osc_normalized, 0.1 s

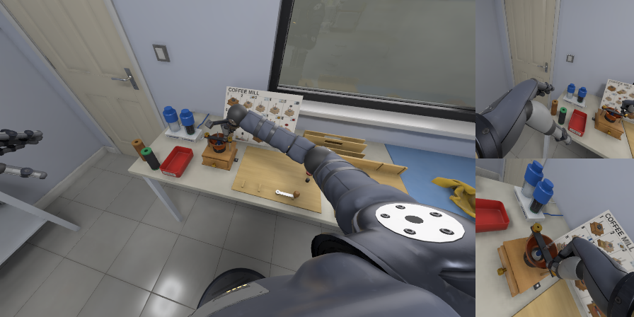R 669 -214 159, 0 -1 -100, 100 -4 0, 0, tips 26 49 123, 17 50 125, 6 44 66, -10 40 59, -21 40 53. L 543 299 400, 28 -70 -65, -95 -12 -28, 96, tips 15 12 123, 21 -106 124, 4 -106 125, -13 -107 122, -28 -104 102. Base. Head -24 49. Camera 123 -27 673, 60 -27 -75, -41 -91 0

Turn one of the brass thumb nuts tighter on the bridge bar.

[0.000, 0.000, 0.000, 0.000, 0.000, 0.000, 1.00, 0.000, 0.000, 0.000, 0.000, 0.000, 0.000, 0.000, 0.000, 0.000, 0.000, 0.000, 0.000, -0.003, 0.005, -0.008, 0.000, 0.000, 0.000, 0.000, 0.000, 0.000, -1.00, 0.000, 0.000, 0.000, 0.000, 0.000, 0.000, 0.000, 0.000, 0.000, 0.000, 0.000, 0.000, 0.000, 0.000, 0.000, 0.000, 0.000, -0.002, 0.000, 0.000]
